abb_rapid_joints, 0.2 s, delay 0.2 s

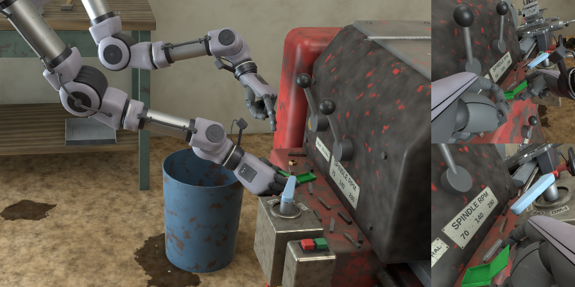R joints 25 -11 51 129 17 -55, 693 -56 12, 73 52 -44, 53 -84 -13, 24, tips 15 20 124, 23 73 126, 5 44 74, -11 40 65, -27 38 59. L joints 22 -9 85 27 -72 -23, 592 78 92, -2 -35 -94, -87 47 -16, 0, tips 32 -78 95, 26 -110 122, 5 -40 64, -11 -37 59, -27 -36 55. Torso joints 536. Base. Camera 652 -1373 744, -10 89 -44, 99 14 6
T_ROB_R: MoveAbsJ [25.4,-10.8,51.2,129.0,17.3,-55.1], vmax, fine, tool0;
T_ROB_R: g_MoveTo 23.5;
T_ROB_R: Set_thumb [14.8,19.8,124.0];
T_ROB_R: Set_index [22.8,73.0,125.7];
T_ROB_R: Set_middle [5.0,43.7,73.7];
T_ROB_R: Set_ring [-11.3,40.2,65.4];
T_ROB_R: Set_little [-27.1,37.9,58.8];
T_ROB_L: MoveAbsJ [22.3,-9.4,84.8,26.7,-72.4,-23.0], vmax, fine, tool0;
T_ROB_L: g_MoveTo 0.0;
T_ROB_L: Set_thumb [32.3,-78.5,94.9];
T_ROB_L: Set_index [26.5,-110.4,121.5];
T_ROB_L: Set_middle [5.0,-40.4,63.9];
T_ROB_L: Set_ring [-11.2,-37.4,58.9];
T_ROB_L: Set_little [-26.9,-36.3,54.6];
Set_torso [535.8];
Set_base [0.0,0.0,0.0];

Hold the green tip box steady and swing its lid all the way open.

T_ROB_R: MoveAbsJ [9.6,-9.0,73.5,139.5,15.6,-61.6], vmax, fine, tool0;
T_ROB_R: g_MoveTo 23.4;
T_ROB_R: Set_thumb [15.2,19.6,124.0];
T_ROB_R: Set_index [22.8,72.2,125.7];
T_ROB_R: Set_middle [5.0,43.7,74.1];
T_ROB_R: Set_ring [-11.4,40.2,65.6];
T_ROB_R: Set_little [-27.2,38.0,58.6];
T_ROB_L: MoveAbsJ [11.1,-7.2,100.1,27.9,-70.0,-22.1], vmax, fine, tool0;
T_ROB_L: Set_middle [5.0,-40.5,63.8];
T_ROB_L: Set_ring [-11.0,-37.4,58.8];
T_ROB_L: Set_little [-26.6,-36.4,54.5];
Set_base [0.2,-0.1,0.0];
